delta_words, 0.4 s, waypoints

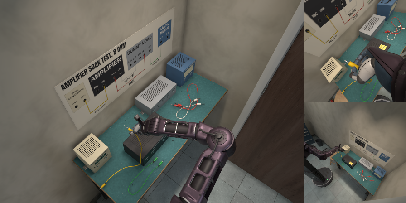R -118 880 519, -77 62 -15, 21 47 86, 1, tips 15 29 90, 16 47 91, 5 37 53, -9 36 47, -18 35 43. Base. Camera 1234, -1 78 63, 100 2 0

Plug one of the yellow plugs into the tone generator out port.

R left 15 down 98 near 6 tipnear 4 cw 5 tipright 11 close 1t502514493i504485490m500500500r500500500l500500500 B500500500
